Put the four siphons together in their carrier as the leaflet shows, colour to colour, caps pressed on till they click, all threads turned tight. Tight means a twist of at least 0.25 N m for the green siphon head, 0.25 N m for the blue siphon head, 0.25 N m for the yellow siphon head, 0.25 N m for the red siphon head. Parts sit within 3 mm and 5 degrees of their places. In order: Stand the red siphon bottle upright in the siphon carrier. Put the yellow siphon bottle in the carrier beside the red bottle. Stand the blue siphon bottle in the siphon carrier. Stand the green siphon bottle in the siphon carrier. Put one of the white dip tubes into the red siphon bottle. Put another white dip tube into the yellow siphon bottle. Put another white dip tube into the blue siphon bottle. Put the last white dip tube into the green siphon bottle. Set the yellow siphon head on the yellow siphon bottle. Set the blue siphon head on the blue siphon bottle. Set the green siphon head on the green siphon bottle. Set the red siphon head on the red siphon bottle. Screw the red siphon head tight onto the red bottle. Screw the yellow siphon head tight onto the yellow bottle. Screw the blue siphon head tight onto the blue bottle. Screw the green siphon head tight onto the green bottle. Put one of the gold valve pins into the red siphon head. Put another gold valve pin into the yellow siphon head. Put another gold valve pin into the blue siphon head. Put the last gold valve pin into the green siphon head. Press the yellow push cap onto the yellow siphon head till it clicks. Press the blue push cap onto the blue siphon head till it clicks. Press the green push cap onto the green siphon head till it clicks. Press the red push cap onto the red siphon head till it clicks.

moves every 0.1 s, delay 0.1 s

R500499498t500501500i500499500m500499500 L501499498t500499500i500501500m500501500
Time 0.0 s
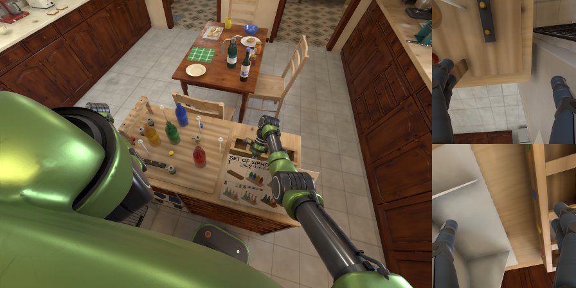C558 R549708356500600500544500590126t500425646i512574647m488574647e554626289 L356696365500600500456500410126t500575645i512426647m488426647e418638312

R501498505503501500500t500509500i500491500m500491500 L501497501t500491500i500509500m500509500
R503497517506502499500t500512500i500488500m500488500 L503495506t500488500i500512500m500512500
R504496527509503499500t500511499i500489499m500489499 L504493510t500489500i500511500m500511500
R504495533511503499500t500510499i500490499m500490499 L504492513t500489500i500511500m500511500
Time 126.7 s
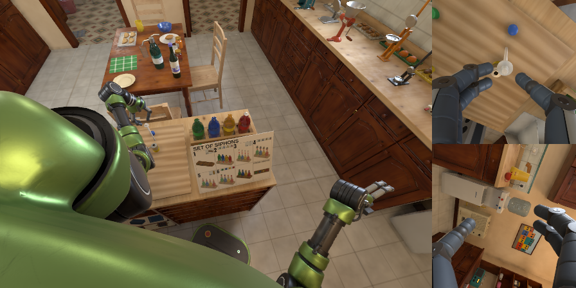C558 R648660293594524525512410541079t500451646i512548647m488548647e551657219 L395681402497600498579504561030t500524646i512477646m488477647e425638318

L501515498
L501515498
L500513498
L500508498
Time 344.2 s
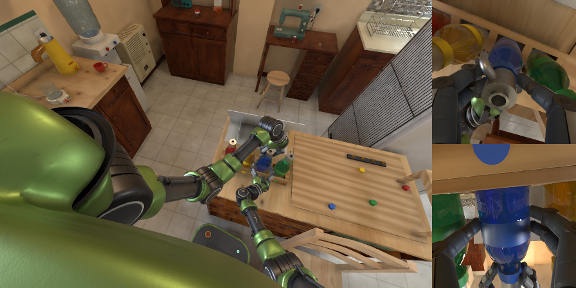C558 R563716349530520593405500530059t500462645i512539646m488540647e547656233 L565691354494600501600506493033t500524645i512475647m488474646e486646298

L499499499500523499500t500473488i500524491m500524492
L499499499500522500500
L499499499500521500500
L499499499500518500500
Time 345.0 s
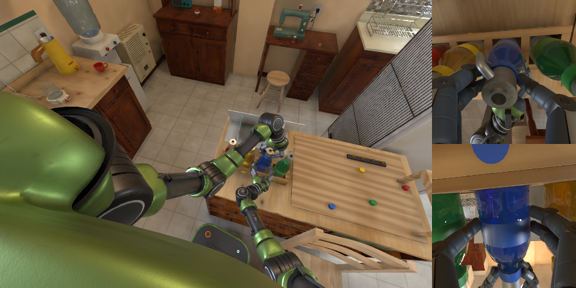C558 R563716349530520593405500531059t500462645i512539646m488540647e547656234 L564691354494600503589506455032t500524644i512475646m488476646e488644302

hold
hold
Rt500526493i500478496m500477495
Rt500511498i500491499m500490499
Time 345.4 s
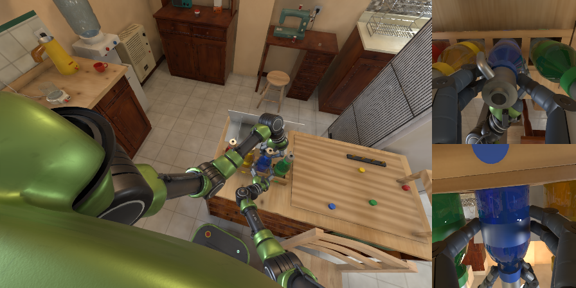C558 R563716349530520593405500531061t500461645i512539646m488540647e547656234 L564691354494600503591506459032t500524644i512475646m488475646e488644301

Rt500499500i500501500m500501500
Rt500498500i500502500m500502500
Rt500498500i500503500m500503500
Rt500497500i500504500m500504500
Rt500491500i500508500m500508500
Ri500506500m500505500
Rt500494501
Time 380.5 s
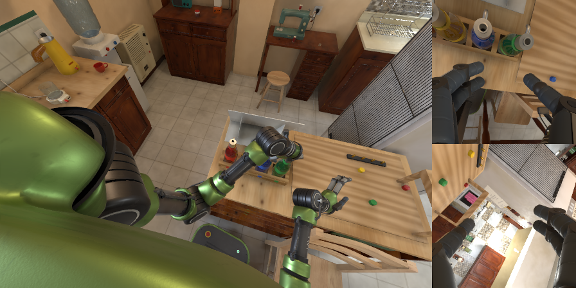C558 R632672303588513545479425563080t500451645i512547646m488548646e547657208 L569661333522595524597481486053t500536645i512465647m488466647e475653283

R528473482515515512500
R527474483514514511500
R525477484513513510500
R521484486511510508500
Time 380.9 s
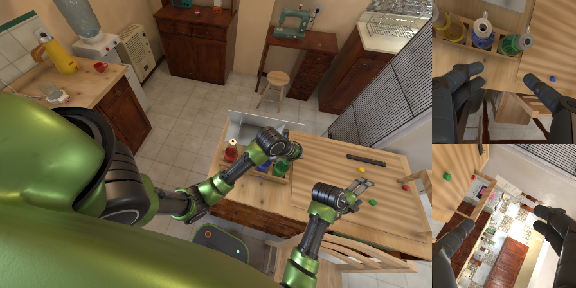C558 R641664297593519533500414551080t500451645i512547646m488548646e548657214 L569661333522595524597481486053t500536645i512465647m488466647e475653283

R516491489509508506500
R510496492
hold
hold
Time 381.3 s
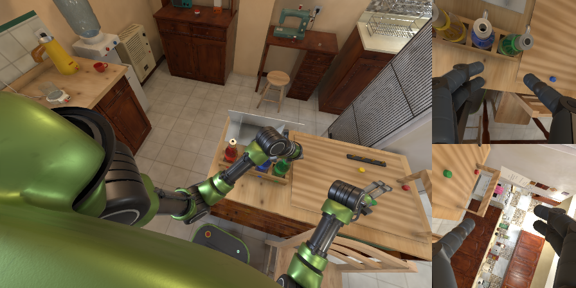C558 R647660293594524526511410541080t500451645i512547646m488548646e550657218 L569661333522595524597481486053t500536645i512465647m488466647e475654283

hold
hold
B499501498
B497504493
B494509486
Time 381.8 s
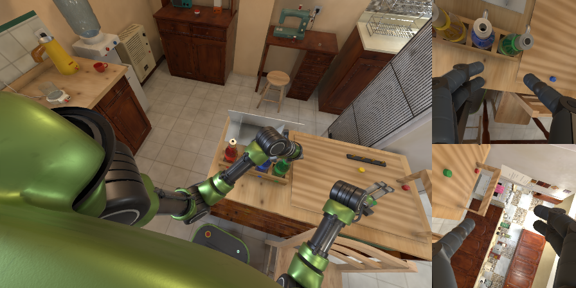C558 R648660293594524525512409541080t500451645i512547646m488548646e550657218 L569661333522595523597481486053t500536645i512465647m488466647e475654283

R497498499 B491513479
R495497499500500500500 B487518471
B484522464
R497498499 B482526458
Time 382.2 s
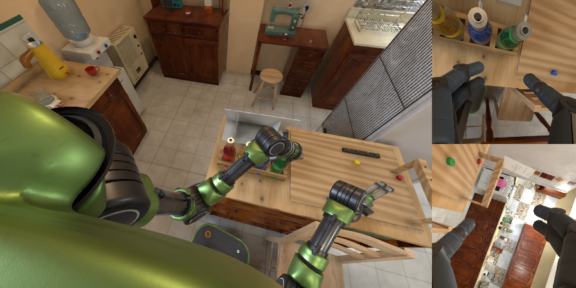C558 R647660292594524525512409541080t500451645i512547646m488548646e549657218 L568661333522595523597481486053t500536645i512465647m488466647e474654282

B480530452
B477534445
B475538440
B473541435
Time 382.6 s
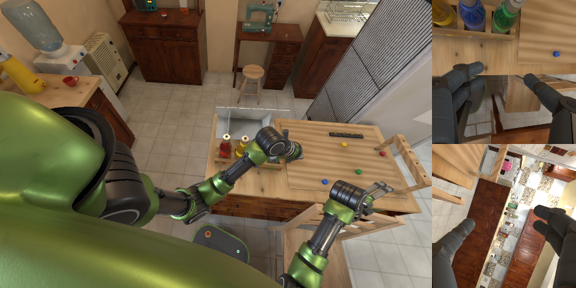C558 R647660293594524525512410541080t500451645i512547646m488548646e549657219 L568661333522595524597481486053t500536645i512465647m488466647e474654283

B472543431
L497499499 B470545427
B469548424
B468550421
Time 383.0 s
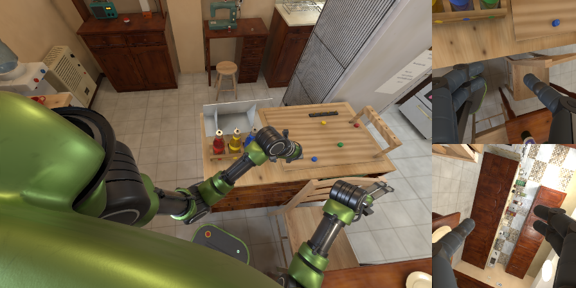C558 R648660293594524525512409541080t500451645i512547646m488548646e550657219 L568661333522595524597481486053t500536645i512465647m488466647e475654283

B468551419
B467552418
B467552417
B467552417
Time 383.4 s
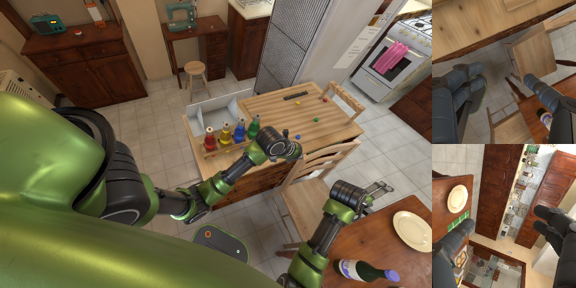C558 R648660293594524525512409541080t500451645i512547646m488548646e550657219 L568661334522595524597481486053t500536645i512465647m488466647e475654284

B468552418
B468551420
B468549422
B469547425
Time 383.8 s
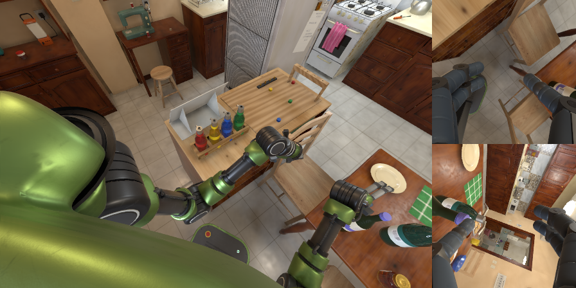C558 R648660293594524525512409541080t500451645i512547646m488548646e550657220 L569661334522595524597481486053t500536645i512465647m488466647e475653284

B471545428
B473542432
B474539437
B476536442
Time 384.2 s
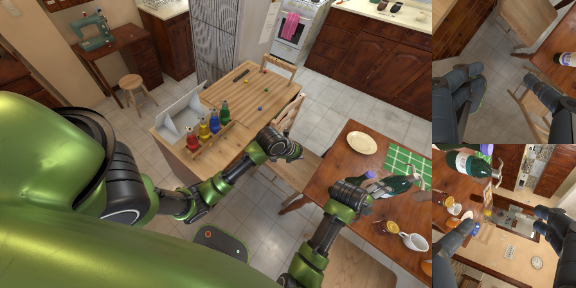C558 R648660293594524525512409541080t500451645i512547646m488548646e551657220 L569661334522595524597481486053t500536645i512465647m488466647e476654284

B478533447
B480529453
B483525460
B486520467
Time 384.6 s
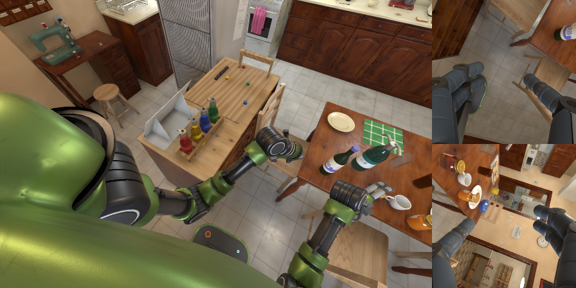C558 R648660293594524525512409541080t500451645i512547646m488548646e551657219 L569661333522595524597481486053t500536645i512465647m488466647e476653283

B489516474
B491512481
B495507488
B498503495
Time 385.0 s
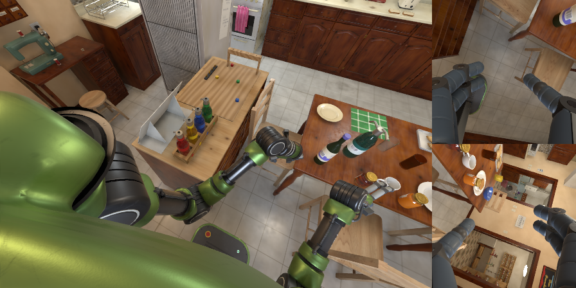C558 R648660293594524525512409541080t500451645i512547646m488548646e551657219 L569661333522595524597481486053t500536645i512465647m488466647e476654283

B499502498
B497504497
B495508494
B493512492
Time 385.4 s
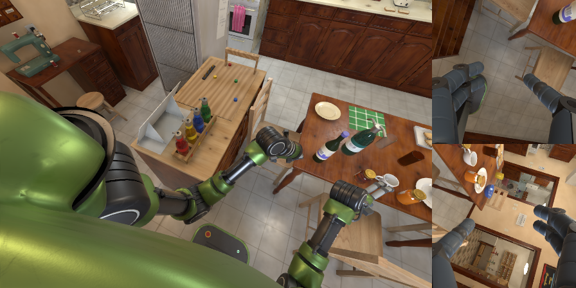C558 R648660293594524525512410541080t500451645i512547646m488548646e550657219 L568661333522595523597481486053t500536645i512465647m488466647e474653283

B491516489
B489519487
B487522485
B485525483
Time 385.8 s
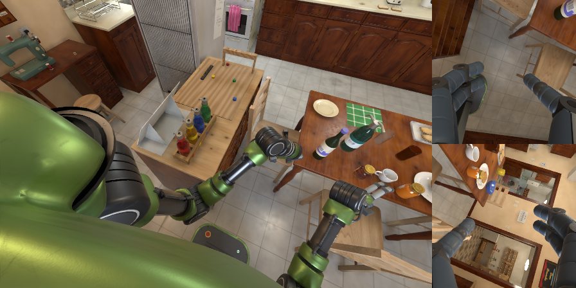C558 R647660293594524525512409541080t500451645i512547646m488548646e550657219 L568661333522595524597481486053t500536645i512465647m488466647e474654283

B484529480
B483532478
B481534476
B479537475
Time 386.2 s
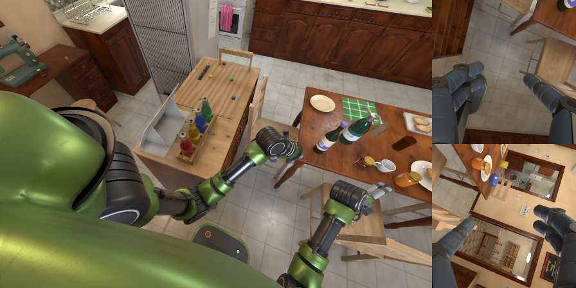C558 R647660293594524525512409541080t500451645i512547646m488548646e549657219 L568661333522595524597481486053t500536645i512465647m488466647e474654283

B477540473
B476543470
B474546468
B473549467
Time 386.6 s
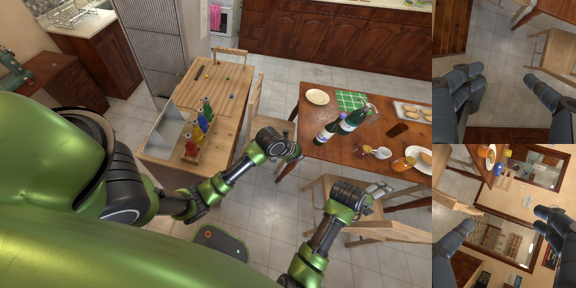C558 R647660293594524525512409541080t500451645i512547646m488548646e550657219 L568661333522595524597481486053t500536645i512465647m488466647e474654283

B472551466
B472553464
B470554462
B469556461
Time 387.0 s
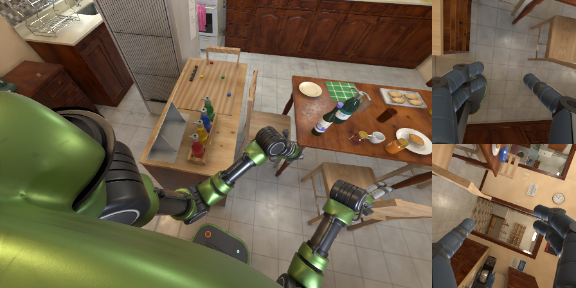C558 R648660293594524525512409541080t500451645i512547646m488548646e550657219 L568661333522595524597481486053t500536645i512465647m488466647e475654283

B468558460
B468560459
B467562458
B466563458
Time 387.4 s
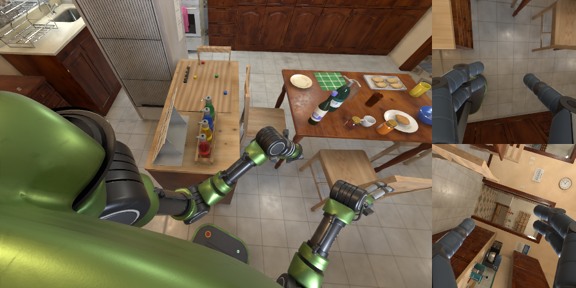C558 R648660293594524525512409541080t500451645i512547646m488548646e550657219 L568661333522595524597481486053t500536645i512465647m488466647e474654283

B465564457
B465565456
B465565455
B465565455
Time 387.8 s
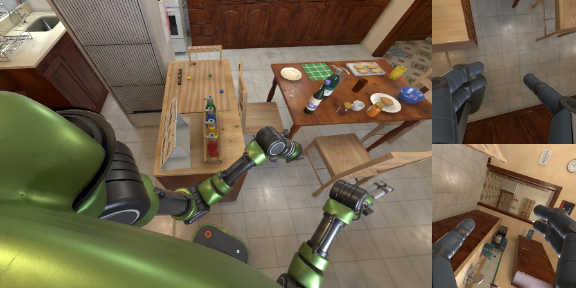C558 R648660293594524525512409541080t500451645i512547646m488548646e550657219 L569661333522595524597481486053t500536645i512465647m488466647e475654283

B465566455
B464566455
B464566455
B465566456
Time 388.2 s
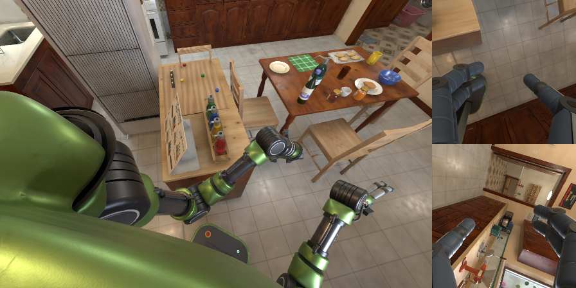C558 R648660293594524525512409541080t500451645i512547646m488548646e550657219 L569661333522595524597481486053t500536645i512465647m488466647e475653283

B465565456
B465564456
B466564456
B466563457
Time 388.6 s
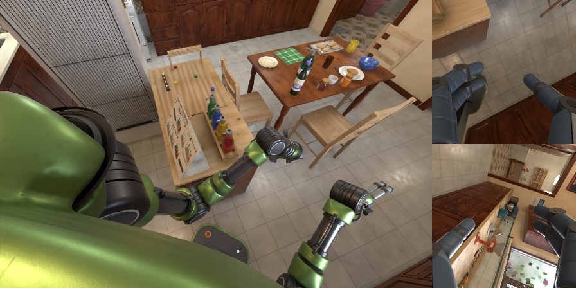C558 R648660293594524525512409541080t500451645i512547646m488548646e551657219 L569661333522595524597481486053t500536645i512465647m488466647e475654283

B467561458
B467560459
B468559460
B469557462
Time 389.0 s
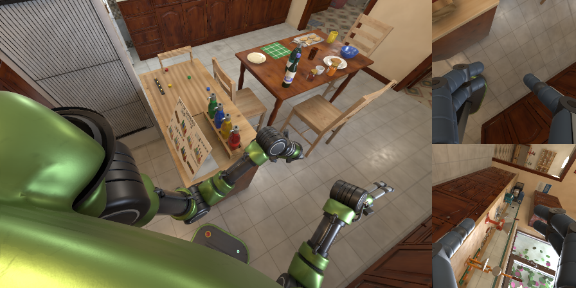C558 R648660293594524525512409541080t500451645i512547646m488548646e551657219 L569661333522595524597481486053t500536645i512465647m488466647e475653283

B471554463
B471552464
B472551465
B473548467
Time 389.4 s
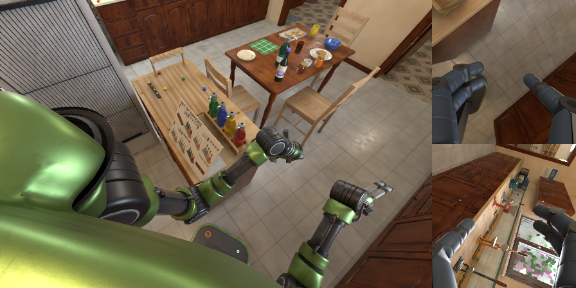C558 R648660293594524525512409541080t500451645i512547646m488548646e551657219 L569661333522595524597481486053t500536645i512465647m488466647e476654283

B475545469
B476543471
B478541472
B479538474
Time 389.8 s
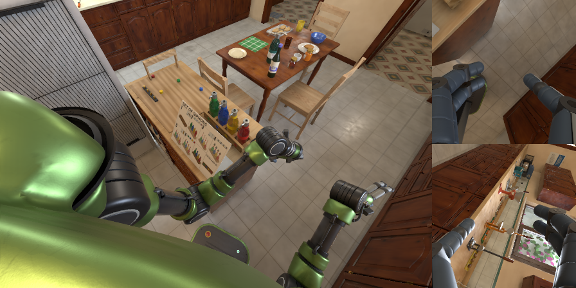C558 R648660293594524525512409541080t500451645i512547646m488548646e551657219 L569661333522595524597481486053t500536645i512465647m488466647e475654283

B481534476
B482531478
B484528481
B486525483
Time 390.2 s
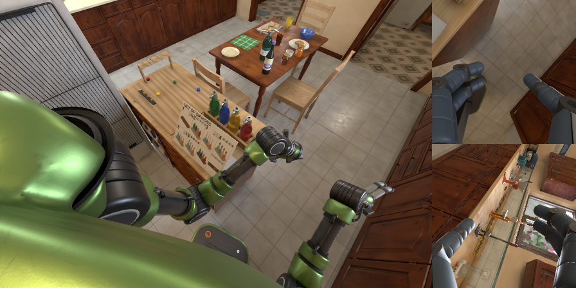C558 R648660293594524525512409541080t500451645i512547646m488548646e551657219 L569661333522595523597481486053t500536645i512465647m488466647e476653283

B488522485
B489518487
B491515490
B493512492
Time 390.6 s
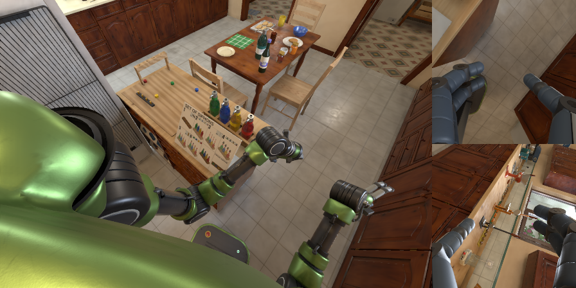C558 R648660293594524525512409541080t500451645i512547646m488548646e551657219 L569661333522595523597481486053t500536645i512465647m488466647e476653283

B495508494
B497504496
B499503498
B499506496
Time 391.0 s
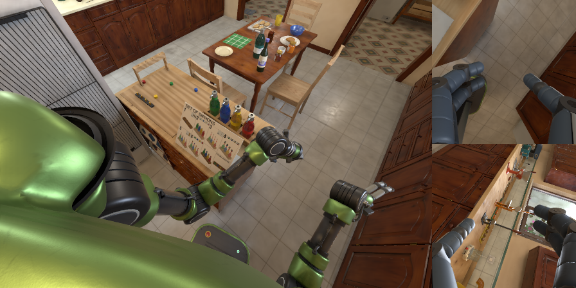C558 R648660293594524525512409541080t500451645i512547646m488548646e551657219 L569661333522595524597481486053t500536645i512465647m488466647e476654283

B498514490
B496524483
B494533477
B493541472
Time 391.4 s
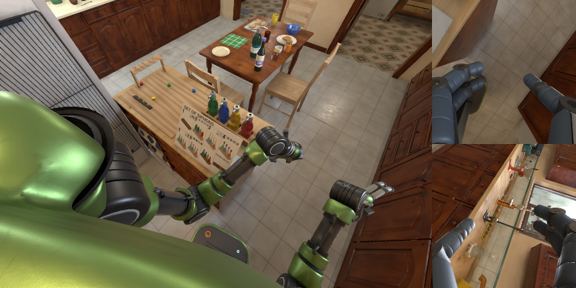C558 R647661293594524525513410541080t500451645i512547646m488548646e547657219 L567661333521595524597482486053t500536645i512465647m488466647e472654283

B493548466
B492554462
B491558458
B491562455
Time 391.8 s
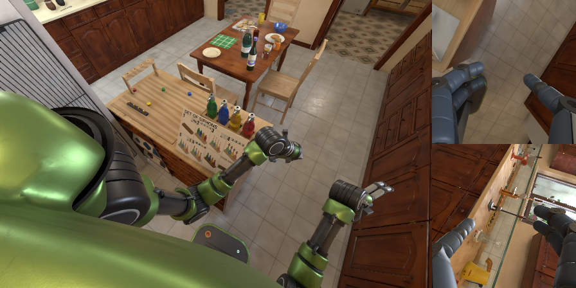C558 R647660293594524525512409541080t500451645i512547646m488548646e550657219 L568661334522595524597481486053t500536645i512465647m488466647e475654284

B491565453
B491567452
B490568451
B490567452
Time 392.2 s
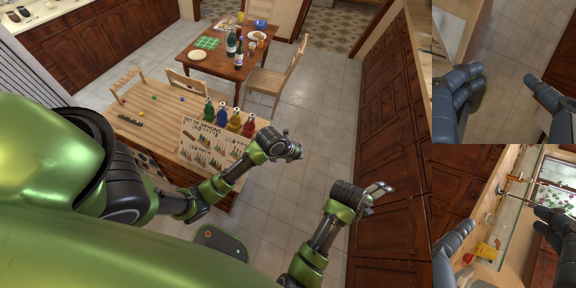C558 R648660293594524525512409541080t500451645i512547646m488548646e550657219 L568661333522595524597481486053t500536645i512465647m488466647e475654283

B490565454
B491562456
B492558459
B493552463
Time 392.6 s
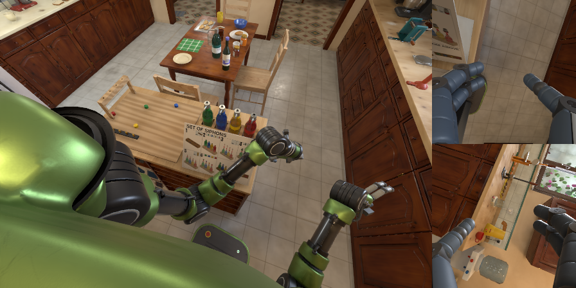C558 R648660293594524525512409541080t500451645i512547646m488548646e551657219 L569661333522595524597481486053t500536645i512465647m488466647e476654283

B493545467
B494538472
B495530478
B496521485
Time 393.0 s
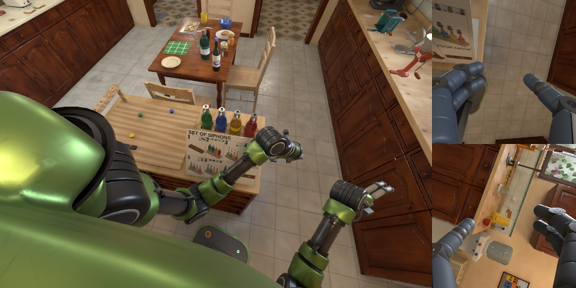C558 R648660293594524525512410541080t500451645i512547646m488548646e552657218 L569661333522595523597481486053t500536645i512465647m488466647e476653283

B497512491
hold
hold
hold
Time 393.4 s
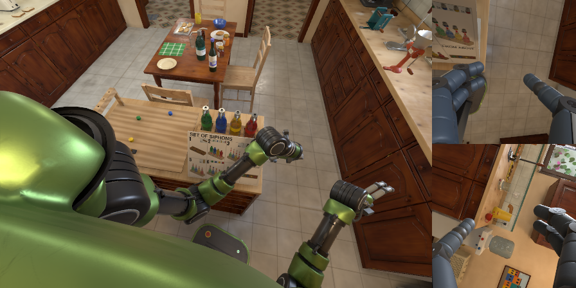C558 R648660293594524525512409541080t500451645i512547646m488548646e552657219 L569661333522595523597481486053t500536645i512465647m488466647e476653283

hold
hold
hold
B500501499
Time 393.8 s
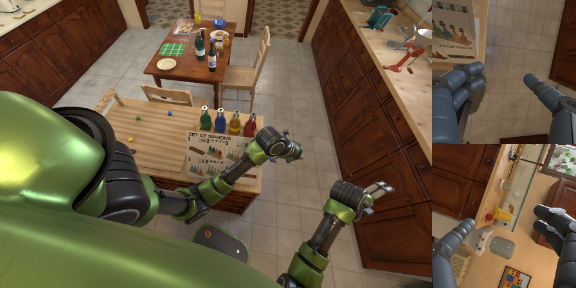C558 R648660293594524525512409541080t500451645i512547646m488548646e550657219 L568661333522595524597481486053t500536645i512465647m488466647e474654283

B498508494
B495519486
B493530478
B491540470
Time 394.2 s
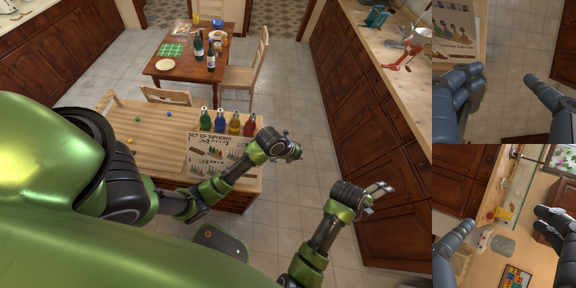C558 R647661293594524525513410541080t500451645i512547646m488548646e548657219 L568661333521595524597482486053t500536645i512465647m488466647e472654283

B489550464
B488557459
B488561456
B487562454
